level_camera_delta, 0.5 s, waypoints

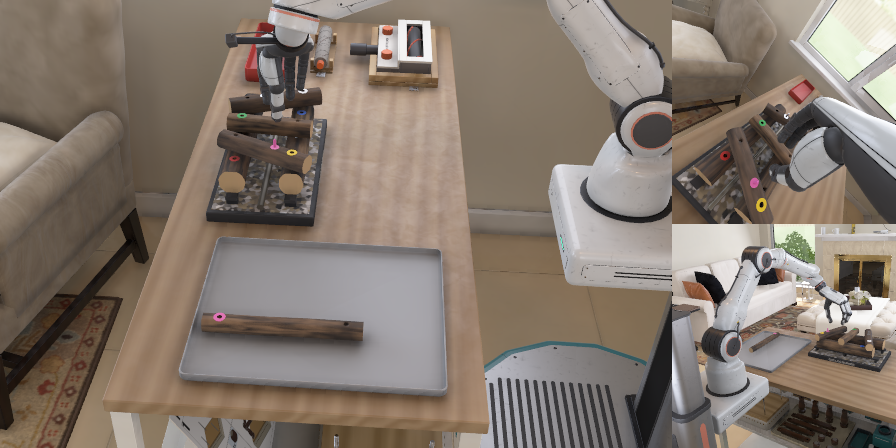R -112 865 1558, -1 100 2, -21 -2 98, 45, tips 21 33 177, 30 99 178, 5 99 178, -18 100 172, -39 103 155. Base. Camera 1072, 1 60 80, 100 -2 0

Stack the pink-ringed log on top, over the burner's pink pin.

R514501307498513499501t500500500i500500500m500500500l500500500 B500500500
